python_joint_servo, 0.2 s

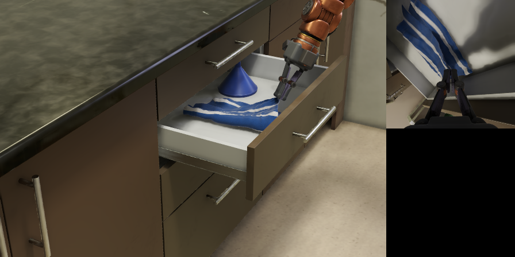R joints -78 21 29 20 21 10 -8, 307 534 72, -28 46 -84, 15 -84 -51, 2. Torso joints 515. Camera -1191 815 779, 88 -3 -47, -4 -100 -2
arm.servo_j([-1.367, 0.371, 0.505, 0.351, 0.367, 0.176, -0.137])
arm.gripper.move(0.002)
torso.move(0.515)

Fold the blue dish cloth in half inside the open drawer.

arm.servo_j([-1.328, 0.375, 0.464, 0.351, 0.360, 0.187, -0.059])
arm.gripper.move(0.000)
